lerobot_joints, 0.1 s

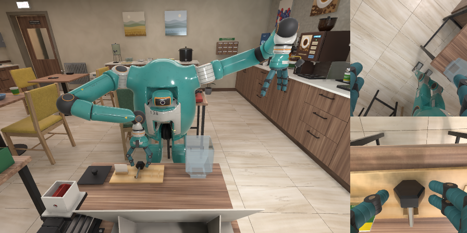R joints 80 48 -95 133 49 -80 18, 319 -110 41, 24 -1 -97, -1 100 -2, 57, tips 0 -38 146, 12 37 146, -12 37 147. L joints 107 120 -73 108 -66 109 -39, 283 494 404, 0 0 -100, 58 -82 0, 126, tips 0 75 145, 12 -74 147, -12 -74 147. Torso joints 475. Base. Camera 999 91 601, -91 -3 -41, -2 100 -2
{"right_j1.pos": 79.6, "right_j2.pos": 47.6, "right_j3.pos": -94.7, "right_j4.pos": 132.5, "right_j5.pos": 48.9, "right_j6.pos": -79.6, "right_j7.pos": 18.4, "right_grip.pos": 45, "right_thumb_x.pos": 0.0, "right_thumb_y.pos": -37.5, "right_thumb_z.pos": 145.7, "right_index_x.pos": 11.5, "right_index_y.pos": 36.9, "right_index_z.pos": 146.3, "right_middle_x.pos": -11.5, "right_middle_y.pos": 36.8, "right_middle_z.pos": 146.7, "left_j1.pos": 107.0, "left_j2.pos": 120.1, "left_j3.pos": -73.4, "left_j4.pos": 108.2, "left_j5.pos": -66.2, "left_j6.pos": 109.2, "left_j7.pos": -39.1, "left_grip.pos": 100, "left_thumb_x.pos": 0.0, "left_thumb_y.pos": 75.1, "left_thumb_z.pos": 145.4, "left_index_x.pos": 11.5, "left_index_y.pos": -74.0, "left_index_z.pos": 146.6, "left_middle_x.pos": -11.5, "left_middle_y.pos": -74.0, "left_middle_z.pos": 146.6, "t1.pos": 475.1, "forward.pos": 0.0, "left.pos": 0.0, "turn_left.pos": 0.0}

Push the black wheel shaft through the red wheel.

{"right_j1.pos": 79.1, "right_j2.pos": 47.5, "right_j3.pos": -95.0, "right_j4.pos": 132.2, "right_j5.pos": 48.2, "right_j6.pos": -79.3, "right_j7.pos": 18.3, "right_grip.pos": 46, "right_thumb_x.pos": 0.0, "right_thumb_y.pos": -37.6, "right_thumb_z.pos": 145.6, "right_index_x.pos": 11.5, "right_index_y.pos": 36.5, "right_index_z.pos": 146.3, "right_middle_x.pos": -11.5, "right_middle_y.pos": 36.6, "right_middle_z.pos": 146.7, "left_j1.pos": 107.0, "left_j2.pos": 120.1, "left_j3.pos": -73.4, "left_j4.pos": 108.2, "left_j5.pos": -66.2, "left_j6.pos": 109.2, "left_j7.pos": -39.1, "left_grip.pos": 100, "left_thumb_x.pos": 0.0, "left_thumb_y.pos": 75.1, "left_thumb_z.pos": 145.4, "left_index_x.pos": 11.5, "left_index_y.pos": -74.0, "left_index_z.pos": 146.6, "left_middle_x.pos": -11.5, "left_middle_y.pos": -74.0, "left_middle_z.pos": 146.6, "t1.pos": 475.1, "forward.pos": 0.0, "left.pos": 0.0, "turn_left.pos": 0.0}
